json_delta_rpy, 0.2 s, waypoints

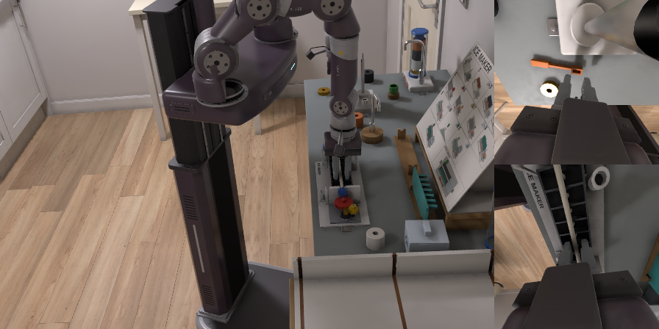R 320 -56 59, -5 -1 -100, 94 34 -5, 20. L 161 452 52, 0 0 -100, 16 -99 0, 24. Base. Camera 694 -1330 993, -38 74 -55, 91 39 -11

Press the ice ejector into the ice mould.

{"right": {"position": {"x": 1.5, "y": -0.3, "z": 7.0}, "rotation": {"roll": -0.1, "pitch": 0.0, "yaw": 0.0}, "grip": 0.22}, "left": {"position": {"x": 0.8, "y": 0.3, "z": -0.1}, "rotation": {"roll": 0.0, "pitch": 0.1, "yaw": 0.0}}, "base": {"forward": -0.1, "left": -0.1, "turn_left": 0.0}}
